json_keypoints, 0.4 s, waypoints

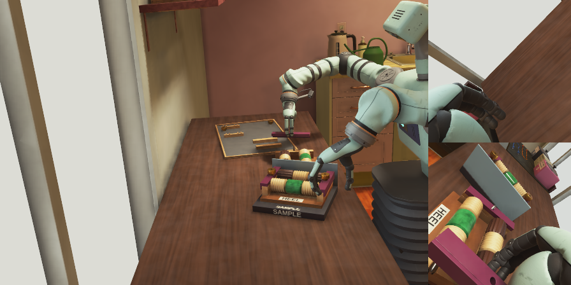R 443 -260 109, 0 0 -100, 28 96 0, 18, tips 12 23 104, 20 53 105, 5 54 105. L 424 469 211, 0 0 -100, -100 -9 0, 52, tips 13 -7 105, 18 -72 105, 3 -71 105. Base. Camera 592 1373 625, 8 -95 -31, -99 -6 -8
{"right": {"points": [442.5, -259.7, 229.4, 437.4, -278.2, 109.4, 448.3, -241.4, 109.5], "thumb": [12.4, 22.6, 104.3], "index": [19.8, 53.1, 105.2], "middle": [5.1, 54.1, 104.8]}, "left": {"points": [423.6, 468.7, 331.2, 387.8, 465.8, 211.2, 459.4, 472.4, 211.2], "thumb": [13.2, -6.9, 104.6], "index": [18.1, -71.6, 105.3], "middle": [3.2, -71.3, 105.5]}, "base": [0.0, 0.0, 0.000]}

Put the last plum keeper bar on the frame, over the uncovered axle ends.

{"right": {"points": [434.7, -241.7, 213.6, 433.5, -254.4, 93.7, 435.1, -230.7, 93.5], "thumb": [14.5, 38.9, 99.6], "index": [18.3, 44.6, 102.5], "middle": [5.4, 48.1, 102.0]}, "left": {"points": [423.5, 469.0, 331.1, 387.6, 465.9, 211.1, 459.4, 472.5, 211.1], "thumb": [13.2, -7.1, 104.6], "index": [18.0, -71.1, 105.3], "middle": [3.3, -71.5, 105.5]}, "base": [-0.1, 0.0, 0.000]}
